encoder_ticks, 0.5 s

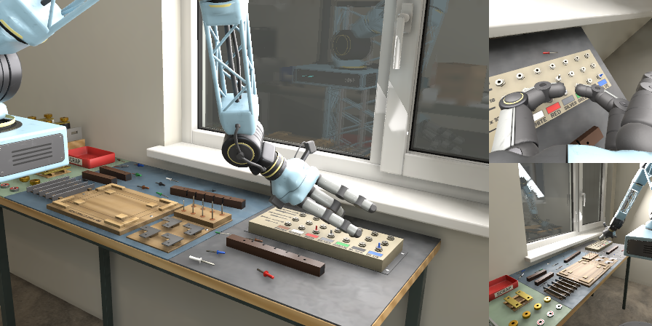R joints 73 52 29 123 8 -41 42, 561 -523 85, 57 -51 -64, -50 -84 22, 15, tips 0 -21 158, 30 124 157, 0 18 160, -30 125 157. Torso joints 513. Camera -449 -945 509, 80 53 -27, 55 -83 2
2879,2640,2375,3453,2140,1586,2529,15,0,-21,158,30,124,157,0,18,160,-30,125,157,513

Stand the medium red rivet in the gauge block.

2841,2572,2307,3345,2007,1975,2355,15,0,-21,158,30,124,157,0,18,160,-30,124,157,513
